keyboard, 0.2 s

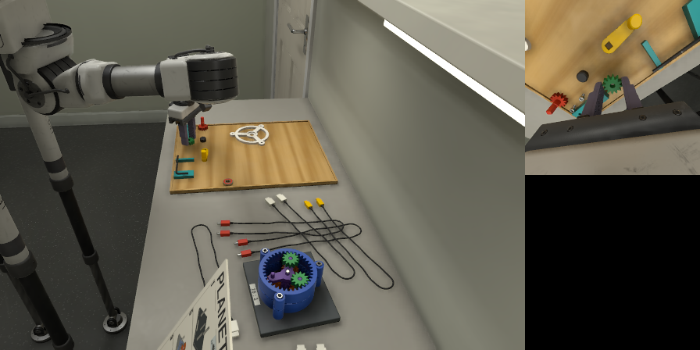R -213 597 1007, 1 100 0, -37 1 -93, 32. Base. Camera 641, 1 59 81, 100 -2 0

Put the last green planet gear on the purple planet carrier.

> d7 r27 s16 e1 x6
